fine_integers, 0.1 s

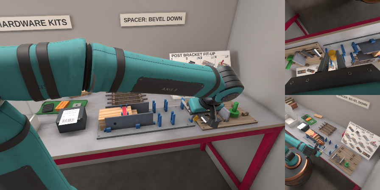R 554 -105 120, 29 40 -87, -81 59 0, 22. Camera 40 -315 510, 62 62 -49, 70 -72 -2
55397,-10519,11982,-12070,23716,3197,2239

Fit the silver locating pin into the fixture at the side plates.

48730,-7515,12105,-12078,23720,3255,13
